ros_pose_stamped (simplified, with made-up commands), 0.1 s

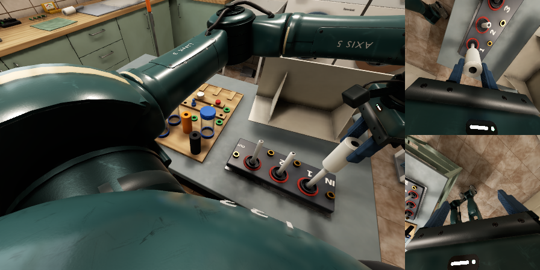R 327 -336 294, 1 -1 -100, -38 -92 1, 110. L 457 18 228, 0 1 -100, 81 59 1, 37. Base. Head 50 49. Camera 80 59 518, 42 50 -76, 76 -65 0
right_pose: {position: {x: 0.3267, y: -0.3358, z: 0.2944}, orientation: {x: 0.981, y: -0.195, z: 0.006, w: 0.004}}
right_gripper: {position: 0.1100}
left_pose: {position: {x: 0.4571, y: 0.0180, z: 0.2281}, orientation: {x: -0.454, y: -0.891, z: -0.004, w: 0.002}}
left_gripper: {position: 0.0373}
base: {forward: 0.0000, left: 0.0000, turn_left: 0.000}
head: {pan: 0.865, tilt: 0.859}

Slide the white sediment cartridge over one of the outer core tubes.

right_pose: {position: {x: 0.3268, y: -0.3357, z: 0.2944}, orientation: {x: 0.981, y: -0.195, z: 0.006, w: 0.004}}
left_pose: {position: {x: 0.4569, y: 0.0182, z: 0.2184}, orientation: {x: -0.454, y: -0.891, z: -0.004, w: 0.002}}
left_gripper: {position: 0.0326}
head: {pan: 0.863, tilt: 0.859}
